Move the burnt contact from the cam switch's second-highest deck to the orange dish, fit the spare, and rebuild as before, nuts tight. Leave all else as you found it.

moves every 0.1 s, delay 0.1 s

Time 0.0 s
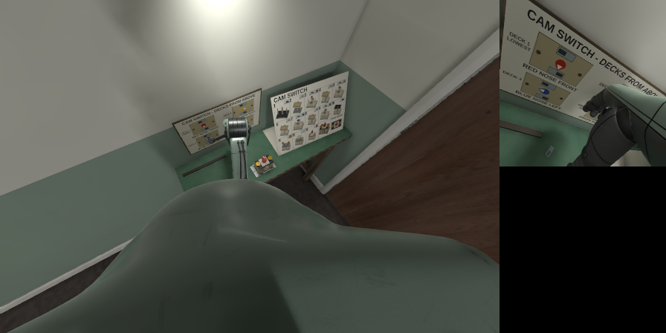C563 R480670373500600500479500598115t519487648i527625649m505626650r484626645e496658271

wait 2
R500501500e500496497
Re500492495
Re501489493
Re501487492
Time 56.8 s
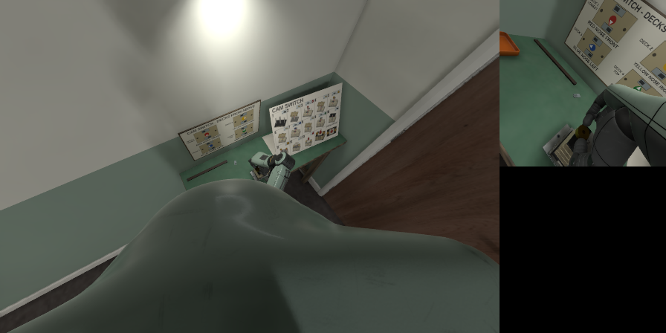C563 R514722357498600501432498573015t522532628i523579631m508554576r487552567e505660261

R500500500501534500500r500499506
R500499499501531500500m500500507r500499507
R500499499501528499500m500500507r500499506
R500499500501525499500m500499506r500498505
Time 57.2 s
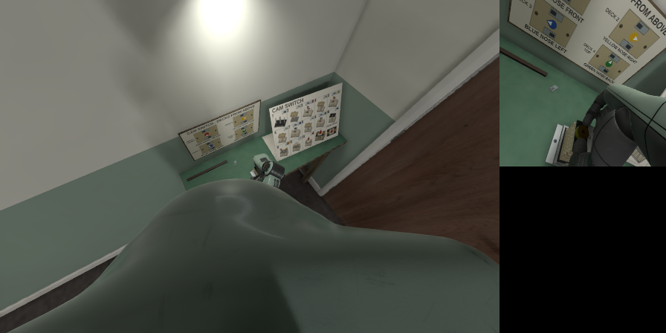C563 R514722357499600502476498597014t522533629i523580631m508553584r487550575e499661247

R499499500501524500500
R500500500501524500500
R500500499501523499500m500500501r500500501
R499500499500522499500
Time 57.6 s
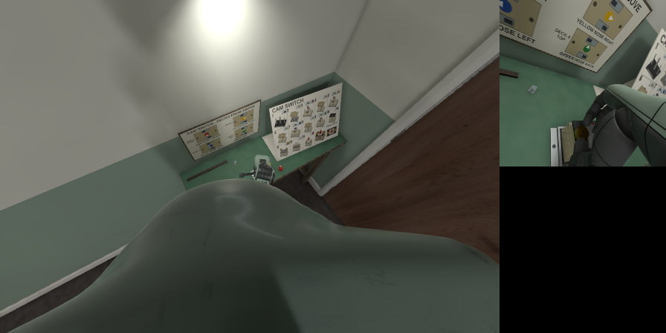C563 R514722356500600502514498599013t522533629i523580631m508552589r487548579e497661241

R499500500500522500500
R499500500500523500500
R500500500500523500500
R500500500500518499500
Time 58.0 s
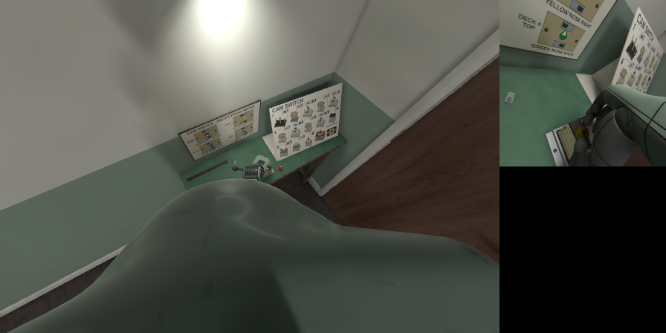C563 R514722356501600502547498588014t522534629i523580631m508552590r487548580e498661240

R500500500500508499500
R500500500500502500500
hold
hold
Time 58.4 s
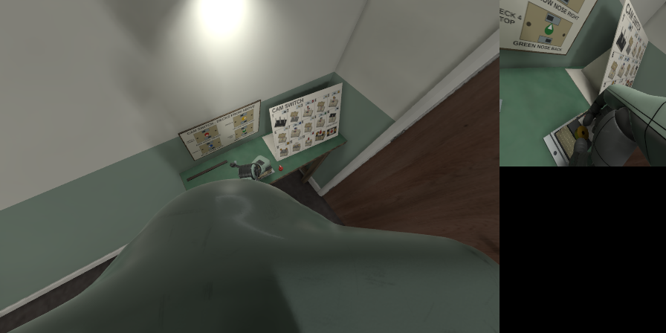C563 R514721356502600503557497582014t522534629i523580631m508552590r487548580e498661241

R499500500500499500500t500503500i500496500
Rt500505500i501494500
R500500500500499500500t500504500
R500500500500498500500t500498500i501494500
R500500500500491500500t500500499i500498498m500500499r500500499
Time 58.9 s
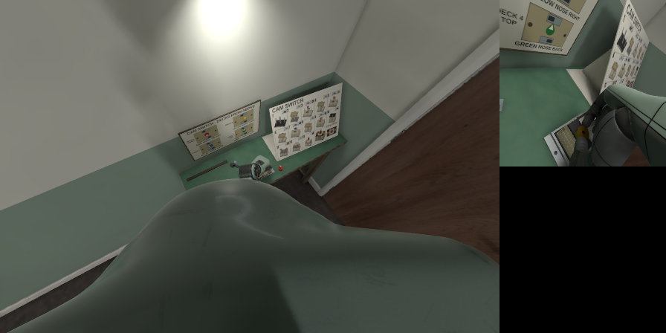C563 R514721356502600503556497583009t522536629i524576631m508552590r487548580e498661241

R501500500500484500500t500503498i500496497m500500497r500500497
R500500500500480500500t501507497i501494496m500499496r500500496
R500500500500478500500t500506498m500500496r500500496
R500500500500477500500t500506498i501493498m500500496r500500497
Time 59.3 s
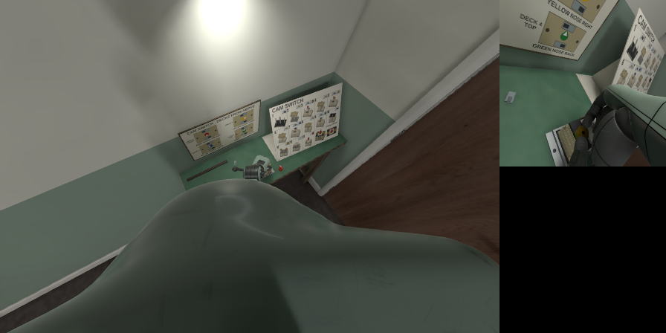C563 R514722356501600502538497593008t522536628i524574630m508552587r487548577e498661239

R500500501500477500500m500500496r500500497
R500500500500477500500t501506498m500500496r500500497
R500500500500477500500m500500496r500501497
R500500500500476500500m500500496r500501497
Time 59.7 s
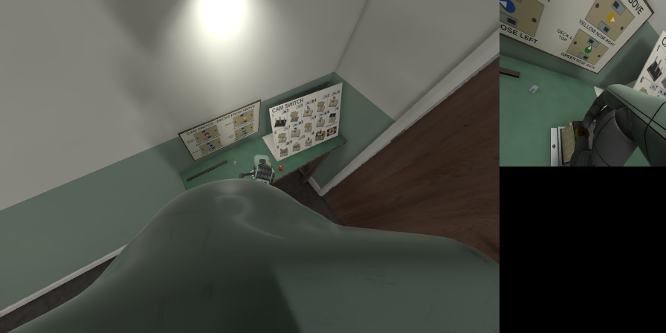C563 R514721357500600503503497600007t522537628i524574631m508552582r487549573e497661241

R500501500500475500500
R500501500500473500500m500501497r500501497
R500501500499471500500
R500501501499468500500
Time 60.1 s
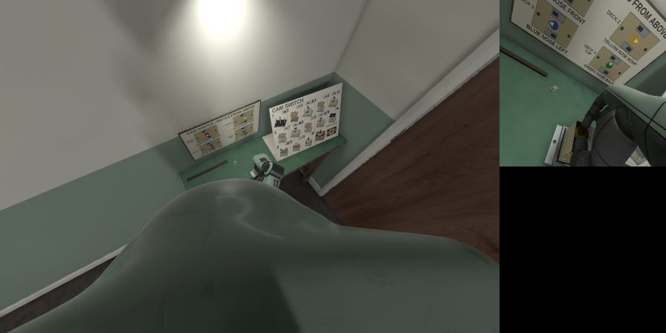C563 R514721357500600503464497593007t522537628i524574631m508552577r487550570e499661248

R500501500499465501500m500501499r500502499
R500501500499463501500
R500501500500462500500
R500501500500462500500
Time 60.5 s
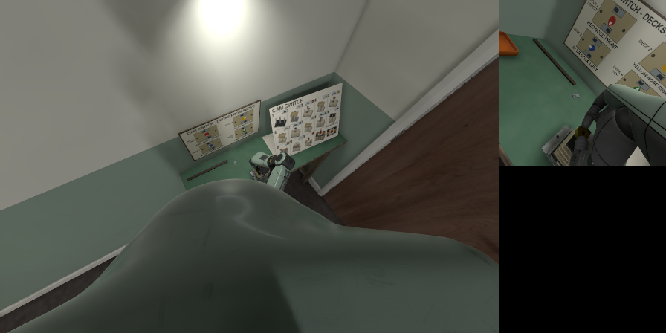C563 R513721357498600502422497563008t522537628i524574631m508554576r487552567e506659263

R500501500499464500500
R500501500498470499500
R500501500499479499500
R501501500499490500500
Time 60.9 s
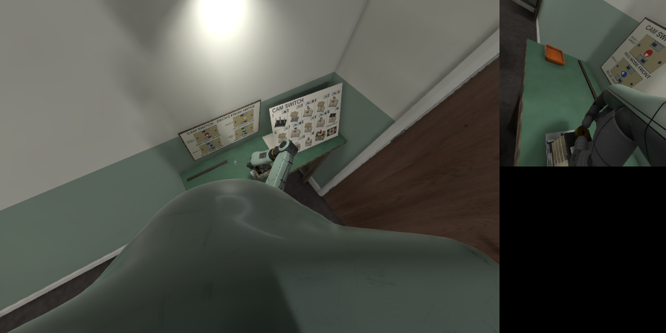C563 R513721357497600501401497514008t522537628i524574631m508554575r487552567e513655279

R501501499499497500500
hold
hold
Rt501503499i501496498
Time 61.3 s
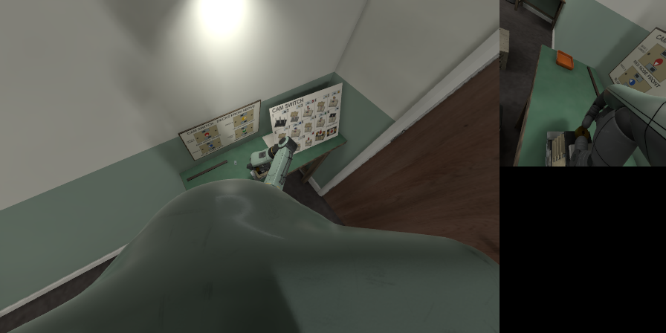C563 R513721357497600501400497504008t522537628i524574631m508554575r487552567e513653282

R501501500500503499500t500501500i500499500
R501501500500510499500t500499500i500501500
R501501499500517500500
R501501499500527500500t500498500i500501500
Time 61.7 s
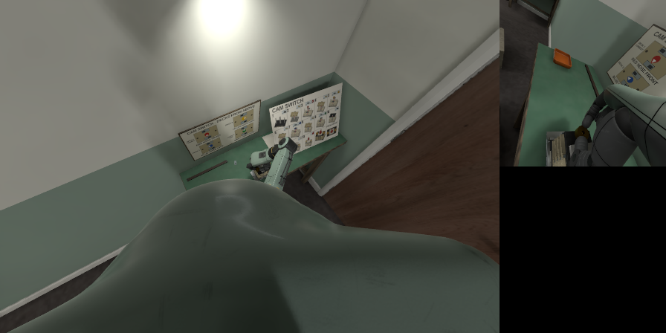C563 R513721357497600501401497511009t522536628i524575631m508554575r487552567e513654280

R502501500500535500500t500498500
R501501499500538500500t500497500i499503500
R501500499500539500500t500499500
R501500500501538499500i500502499
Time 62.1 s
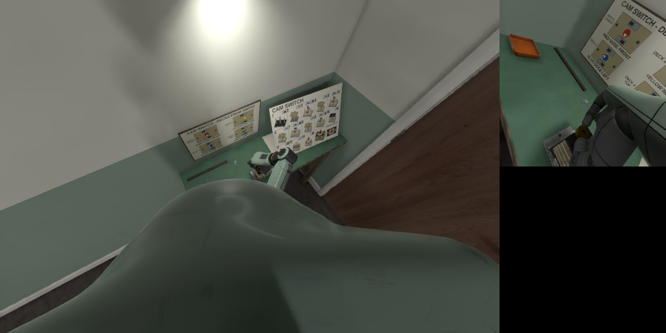C563 R513722357497600501417497556013t522534628i523577631m508554575r487552567e507659266

R501500499501537499500m500499502r500499502
R500500499501534500500m500499507r500498506
R500500499501530500500m500498509r500499506
R500500499501528499500m500499509r500499507
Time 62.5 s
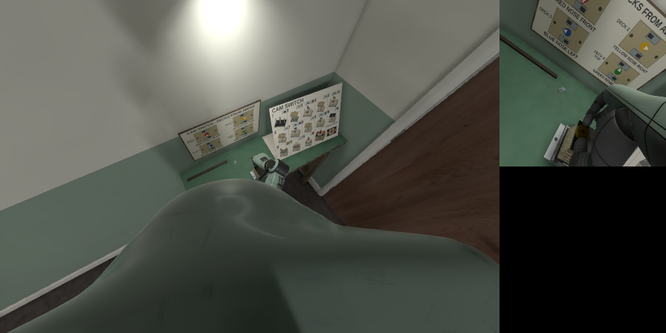C563 R514722357498600502460498592013t522534628i523579630m508553578r487551570e500661250

R500500500501526499500m500500507r500499506
R499499500501524499500r500498505
R499499500500523499500
R499500499500523499500
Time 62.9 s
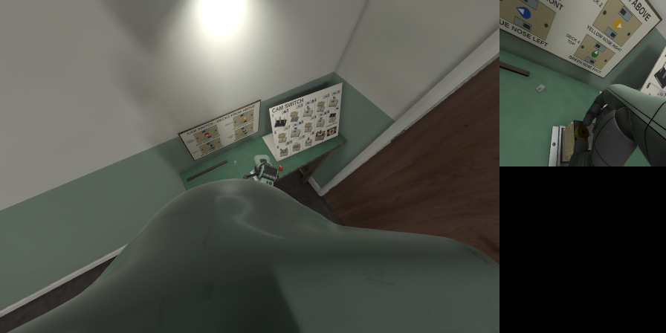C563 R514721357499600503500497600013t522534628i523579630m508552588r487549578e497661242

R500500500500523500500m500500501r500500501
R500500500500522500500
R499500500500522499500
R499500499500523499500
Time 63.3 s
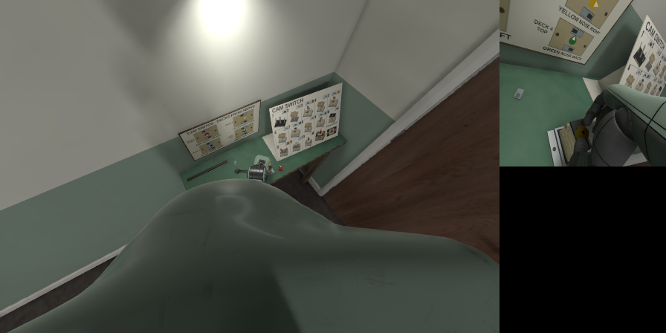C563 R514721356500600502534498594013t522534628i523579630m508552589r487548580e498661240

R500500500501518500500
R500500501500509500500
hold
hold
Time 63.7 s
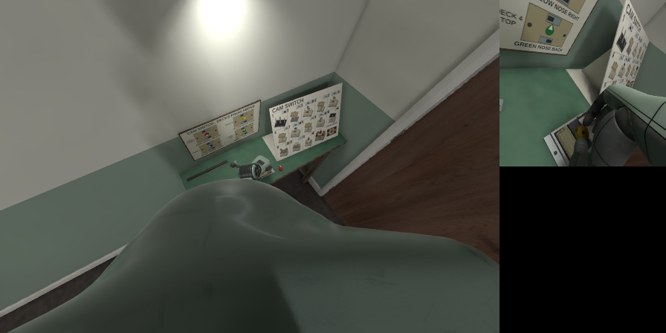C563 R514721356502600503557497582013t522534628i523579630m508552590r487548580e498661241

hold
hold
R500500499500499500500t500502500i500499500
Rt500505500i500495500
R500500500500499500500
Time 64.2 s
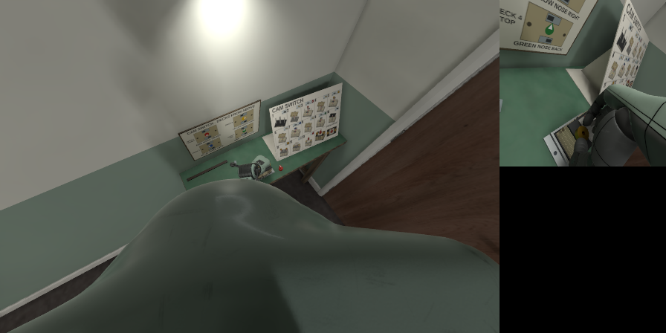C563 R514721356502600502557497582013t522534628i523579630m508552590r487549580e498661241

R500500500500498500500t500499500i501495500
R500500501500491500500t500499499i500499499
R500501501500484500500t501502498i501497498m500500497r500500498
R500500500500480500500t501506498i501495498m500499496r500500496
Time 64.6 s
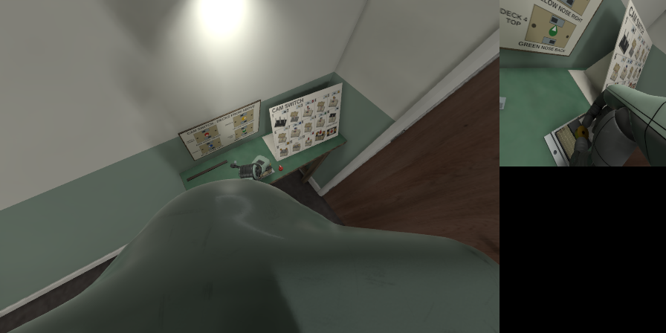C563 R514721356502600502551497586010t522535629i524575631m508552590r487549580e498661241

R501499500500478500500i501496498
R501500500501478500500t500506499i501495498m500500496r500500496
R500500501501478500500i501494498m500500496r500500497
R500501501500477500500m500500496r500500497
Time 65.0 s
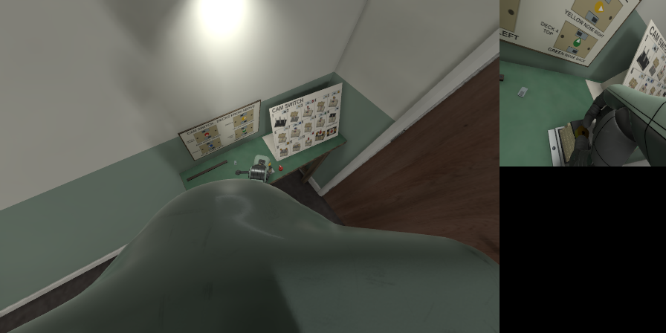C563 R514721356501600503521497598007t523537628i524575630m508552585r487549576e497661240

R500501501500477500500m500500496r500501497
R500501501500476500500m500500496r500501497
R500501501499474500500m500500496r500501497
R500501501499473500500
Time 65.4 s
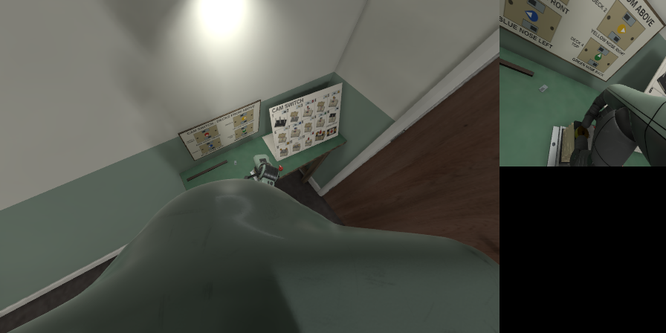C563 R514721357500600503485497599007t523537628i524574631m508552580r487549571e498661244

R500502500499471500500m500501498r500501497
R500502500499468500500
R500502501499465500500
R500502501499463500500i501494497m500502499r500501499
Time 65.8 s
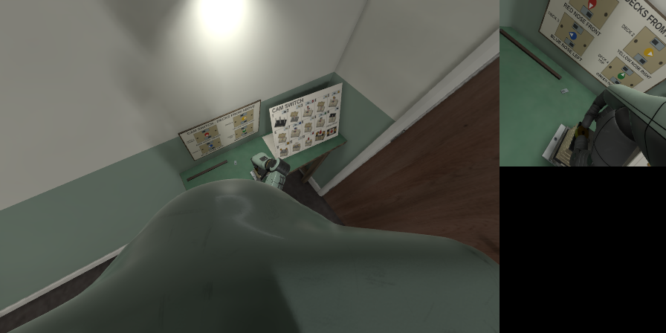C563 R514721357499600503443497582007t523538628i524575631m508553576r487551568e502661255

R499502500499462500500
R499502500499461500500
R499502500498464500500
R500502500498470500500
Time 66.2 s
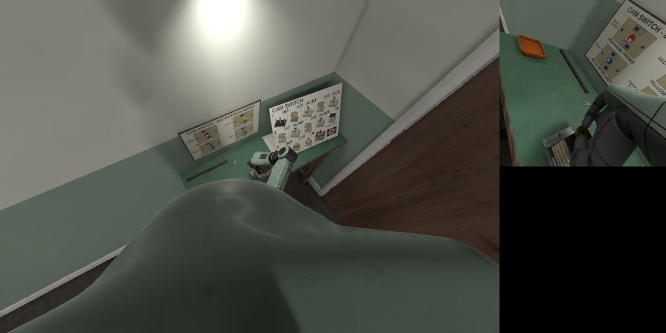C563 R513721357498600503407497537008t523538628i524575630m508554575r487551567e510657271

R500502500499478500500
R500501500499490500500
hold
hold
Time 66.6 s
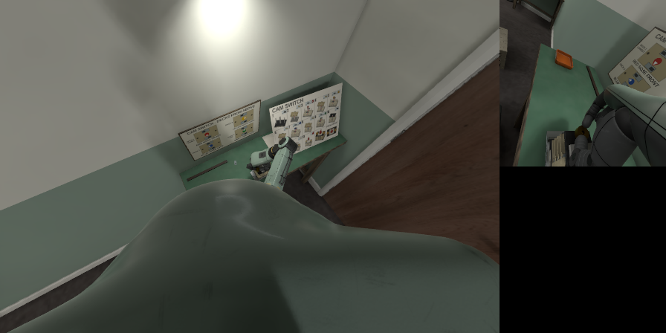C563 R513721357497600501400497505008t523538628i524575630m508554575r487552567e513653282

Rt500503499i501496498
R500502499499502500500t500501500i500499500
R501502499500509500500t500499500i500501500
R501501499500517500500
